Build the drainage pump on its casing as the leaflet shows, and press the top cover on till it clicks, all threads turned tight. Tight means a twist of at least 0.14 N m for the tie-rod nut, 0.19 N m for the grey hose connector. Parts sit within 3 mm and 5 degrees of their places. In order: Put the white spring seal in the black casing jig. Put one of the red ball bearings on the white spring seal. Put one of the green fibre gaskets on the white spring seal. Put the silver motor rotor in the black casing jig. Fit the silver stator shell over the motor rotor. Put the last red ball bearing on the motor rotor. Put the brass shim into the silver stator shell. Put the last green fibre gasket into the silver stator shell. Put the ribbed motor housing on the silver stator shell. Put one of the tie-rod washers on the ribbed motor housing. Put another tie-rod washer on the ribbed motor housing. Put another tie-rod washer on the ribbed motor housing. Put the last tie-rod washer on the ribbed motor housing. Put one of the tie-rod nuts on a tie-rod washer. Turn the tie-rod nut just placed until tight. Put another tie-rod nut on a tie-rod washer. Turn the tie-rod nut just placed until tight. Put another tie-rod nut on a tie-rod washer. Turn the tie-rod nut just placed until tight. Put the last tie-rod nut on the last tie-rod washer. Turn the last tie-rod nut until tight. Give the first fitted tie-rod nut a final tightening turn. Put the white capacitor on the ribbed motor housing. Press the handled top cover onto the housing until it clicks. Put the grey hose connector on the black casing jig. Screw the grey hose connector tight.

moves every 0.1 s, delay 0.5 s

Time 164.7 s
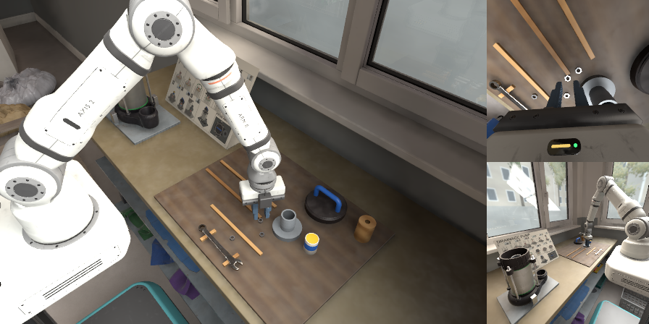C543 R512693398500600500598500519022e468553388

R499515500
R500515500
R500512500
R500508500
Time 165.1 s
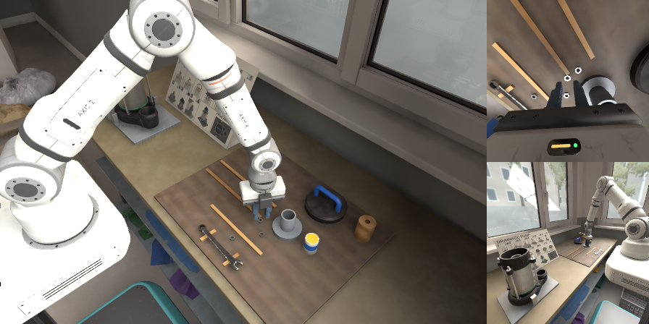C543 R512694398500600500598500519022e469553388

R499504500
hold
hold
R500502500500500500488
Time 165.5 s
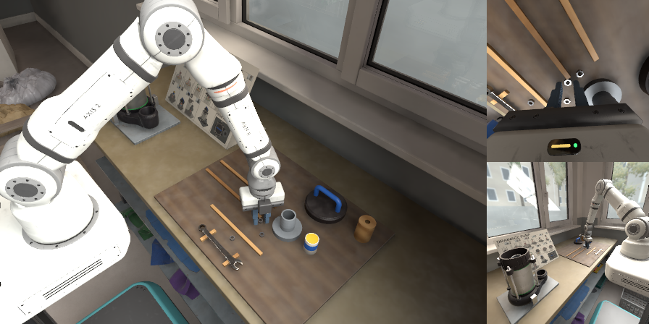C543 R512700398500600500598500518022e472557389

hold
hold
hold
hold
hold
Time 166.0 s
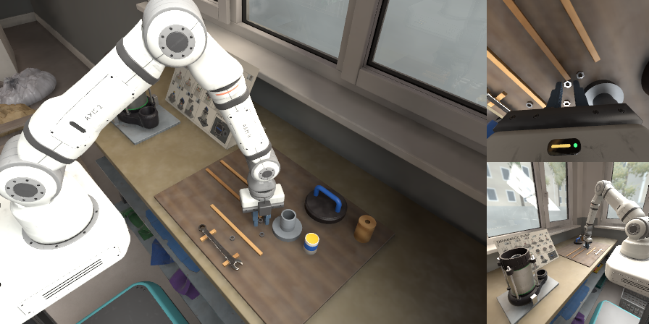C543 R512701398500600500598500518022e473558389

R500502500500500499496
hold
hold
R500494501
